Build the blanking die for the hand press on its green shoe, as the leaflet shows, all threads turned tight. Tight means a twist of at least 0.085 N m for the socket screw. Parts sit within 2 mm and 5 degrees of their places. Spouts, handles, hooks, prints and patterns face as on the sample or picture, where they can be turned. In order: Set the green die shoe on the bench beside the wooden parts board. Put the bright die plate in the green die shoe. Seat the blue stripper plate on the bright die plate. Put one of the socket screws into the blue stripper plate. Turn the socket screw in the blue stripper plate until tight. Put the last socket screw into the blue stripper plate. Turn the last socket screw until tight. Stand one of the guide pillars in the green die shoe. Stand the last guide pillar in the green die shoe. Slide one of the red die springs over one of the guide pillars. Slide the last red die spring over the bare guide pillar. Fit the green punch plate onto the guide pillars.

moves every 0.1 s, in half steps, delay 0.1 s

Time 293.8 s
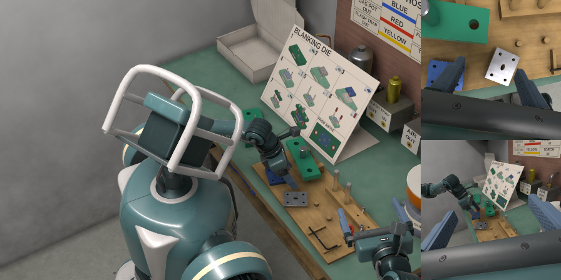C542 R566733446492507599599490509110e530792381 L535796528544590501507498400077e449768564

L510522472503520493500
L504514484
L502504496501502498500
hold
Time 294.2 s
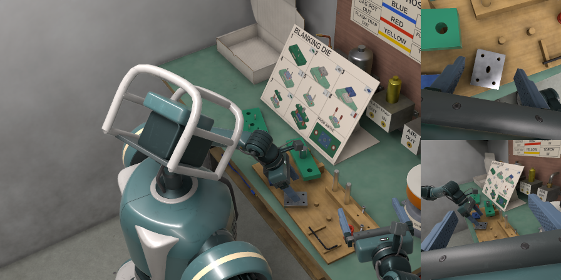C542 R566733446492507599599490509110e530792381 L537801522548588497492500400077e449771562

hold
hold
L500518500
L502536501
L502542501
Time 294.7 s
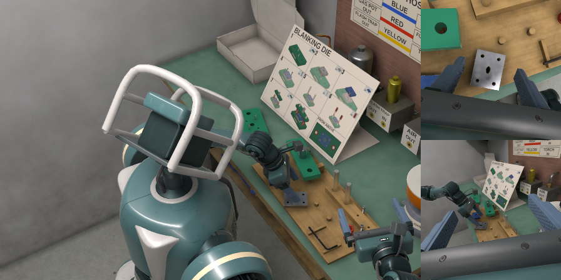C542 R566733446492507599599490509110e530792381 L537802522548587497492501400077e448771562

L500542500
L500534500
L500526500
L500514500
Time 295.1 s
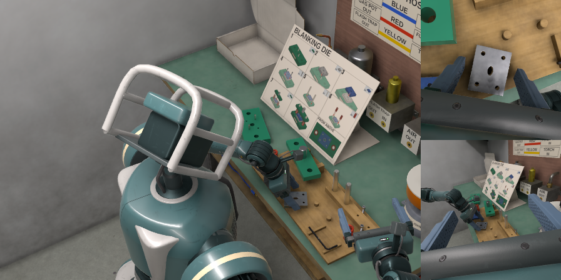C542 R566733446492507599599490509110e530792381 L537811522548587497492501400077e446774560

hold
hold
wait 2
L500500500500502500460
L500500500500502500460
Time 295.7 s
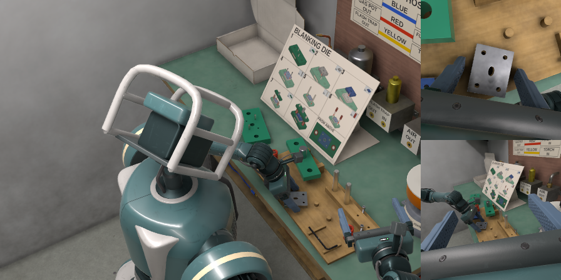C542 R566733446492507599599490509110e530792381 L537813522548587497492501400077e446774560

L500500500500500500460
L500500500500500500460
L500500500500500500460
L500500500500500500490
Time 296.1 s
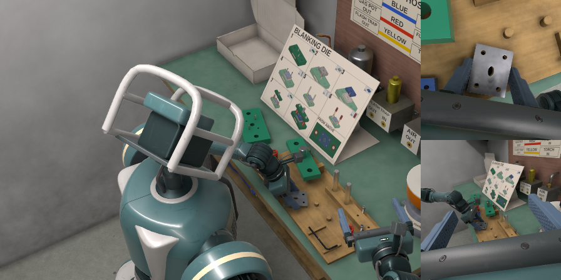C542 R566733446492507599599490509110e530792381 L537813522548587496491501400056e446774560

L500500500500500500490
L500500500500500500490
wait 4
L497476501498492504500
L497452503497482507500
L494436508496474509500
L487432516496468509500
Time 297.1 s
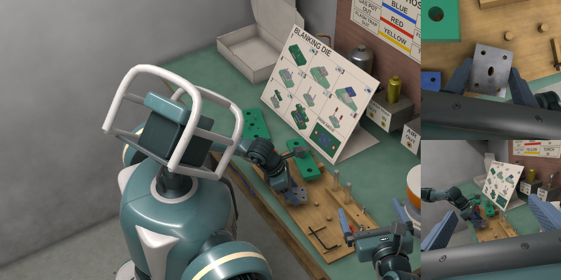C542 R566733446492507599599490509110e530792381 L537806523545589499501499400056e448774560

L474440526496466509500
L465454537496464509500
L458474548496464509500
L455488555497464507500
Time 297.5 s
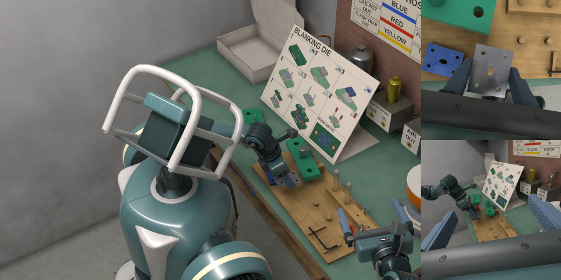C542 R566733446492507599599490509110e530792381 L531795529537592507527497404056e451771562

L455494559499464508500
L459496561499464508500e464484509
L465498563500464506500
R500500500 L467498564502462505500
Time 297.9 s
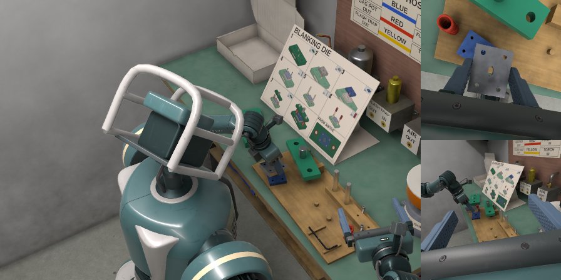C542 R566733446492507599599490509110e530792381 L521794543529595515553497415056e443766565

L470496566502464505500
L474496567502464505500
L476496568505462504500
L477496566506464502500
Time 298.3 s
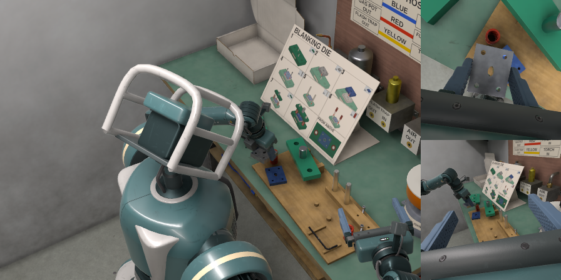C542 R566733446492507599599490509110e530792381 L515794558519595523575501433056e436762567

L478494569506464502500
L479494569506464500500
L481496570509464499500
L484496569509464499500
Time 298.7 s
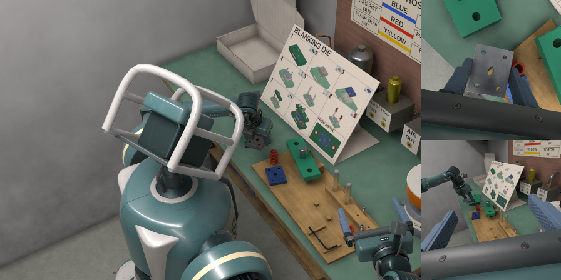C542 R566733446492507599599490509110e530792381 L511794573511594532590504457056e433758569

L488494569509464499500
L492494570509464499500e508492506
L499498569510464498500e512490507
L504502569512466497500
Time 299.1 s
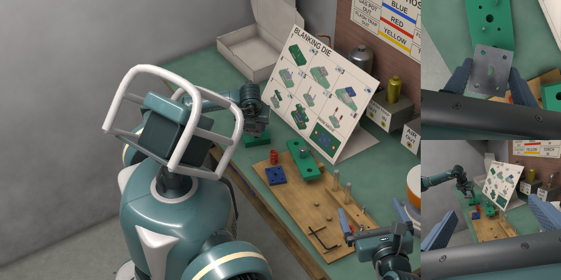C542 R566733446492507599599490509110e530792381 L508793589501592540599506484056e433757569

L506512563512468497500
L505522554510470496500e523502501
L505526539510474496500e517500501
Re501500507 L504522526510480496500e513508499
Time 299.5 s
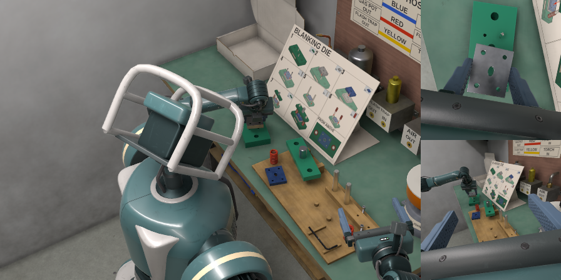C542 R566733446492507599599490509110e530792381 L509797602493588547600503509056e439757570

L502514512505490498500
L501504503
hold
hold
L496500514
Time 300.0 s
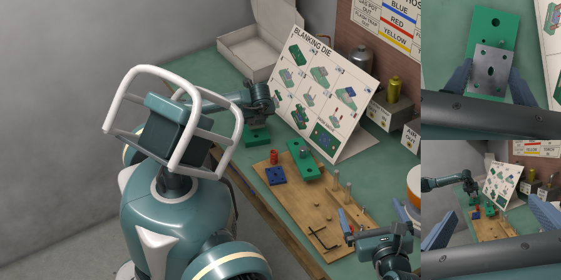C542 R566733446492507599599490509110e530792382 L510800605491587549599501516056e440758569

L492504525
L490504528
L493502523
L495500517
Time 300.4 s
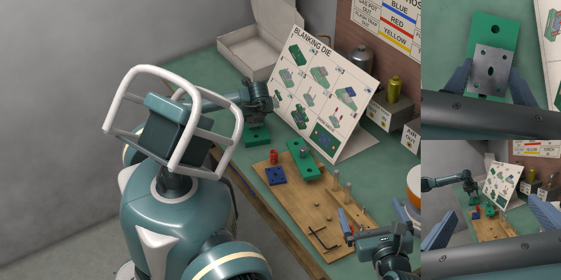C542 R566733446492507599599490509110e530792382 L509801609491587549599502515056e440758570

L498498510
L498498504
hold
hold
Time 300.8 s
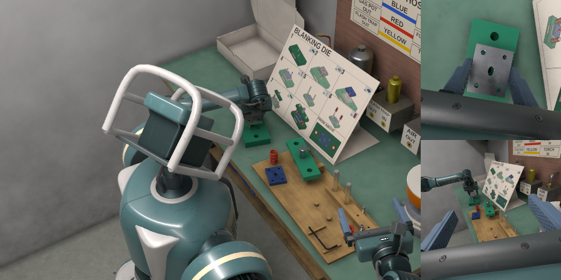C542 R566733446492507599599490509110e530792382 L508802612491587549599501515056e439757570

hold
L500496500501498498500
L499498502
L497502501
L498506499
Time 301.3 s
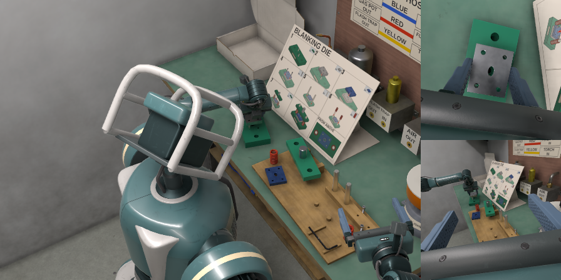C542 R566733446492507599599490509110e530792382 L508802612491587549599501516056e439757570

L501508498
L501510498
L500514500
L500518500
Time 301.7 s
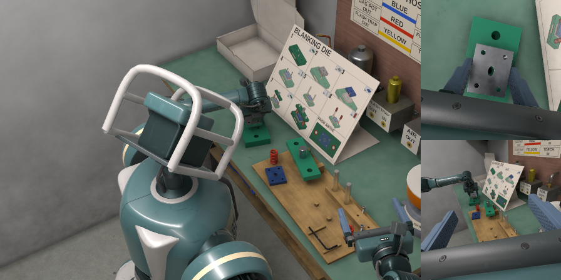C542 R566733446492507599599490509110e530792382 L508804612491587549599501516056e439758569

L501520498
L501530498
L499542497497500501500
L497554497
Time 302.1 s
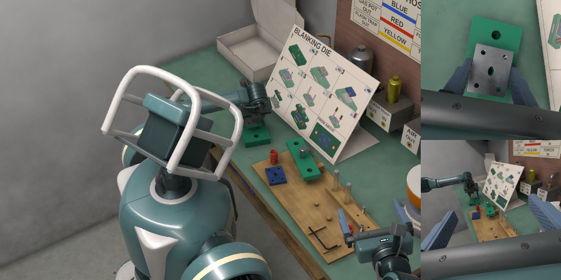C542 R565733445492507599599490509110e530792382 L508805612491586549599501517056e439759569

L495562496492500503500
L496562494489500506500
L496558494487502505500
L494560493
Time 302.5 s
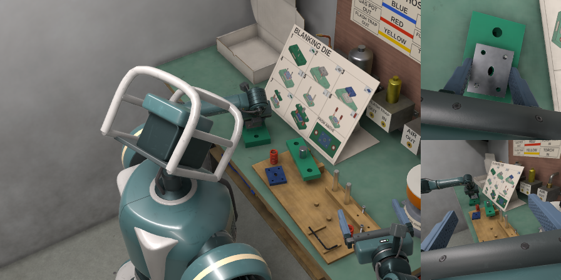C542 R565733445492507599599490509110e530792382 L508808612492586551599499517056e439760569

L494560493486502507500
hold
hold
hold
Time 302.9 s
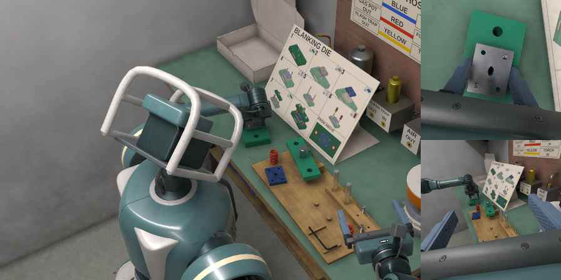C542 R565733445492507599599490509110e530792382 L508809612491586550599500517056e440760568

L497528497495500502500
L500506500500500500514
L500500500
L499496502501498498500
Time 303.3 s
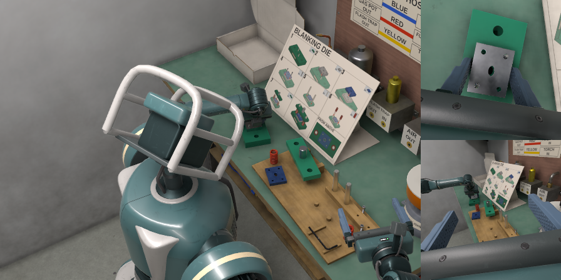C542 R566733446492507599599490509110e530792382 L508809612491586550599500517065e439760569

L500496500
hold
hold
hold
L502478496500500500507
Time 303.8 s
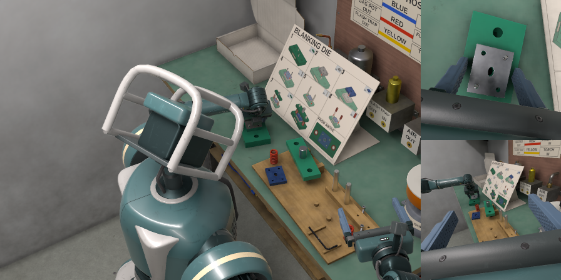C542 R566733446492507599599490509110e530792382 L508808612491586550598500518070e439760569

L502454490
L508444464500502500500
L516450437e508488506
L524466417e518484508
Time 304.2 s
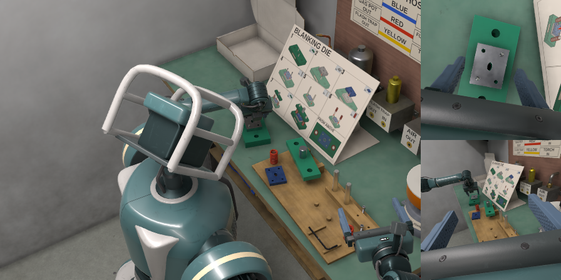C542 R566733446492507599599490509110e530792382 L509800608492586550599500517077e439758570

L526484402e527482507
L527494399e534486506
L528496397497500501500e542488504
L528498397e551490502
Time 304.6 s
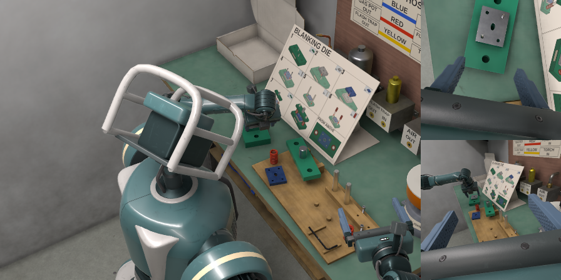C542 R566733446492507599599490509110e530792382 L514795588492586550599499517077e445754571

L528498397e559490499
L525502404498502499500e558490496
L524506412e557488494
L520514426e556488491
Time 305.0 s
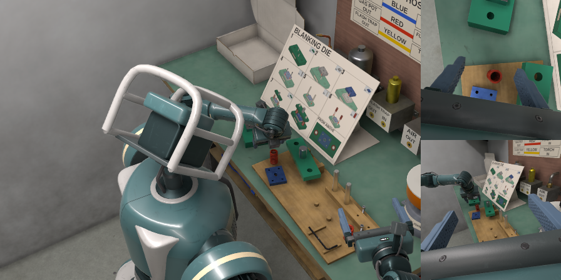C542 R566733446492507599599490509110e530792382 L520794566492586550599500516077e457752571

L517520440499500502500e549488492
L512524457e535490493
L507522473e521492496
L504514486e510498498
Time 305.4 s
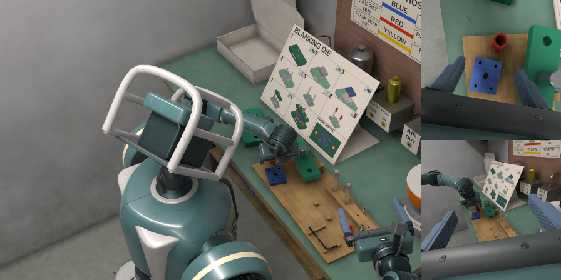C542 R566733446492507599599490509110e530792382 L524798552492586550599500516077e467749569

Le503500499
hold
hold
L498518499e499498502
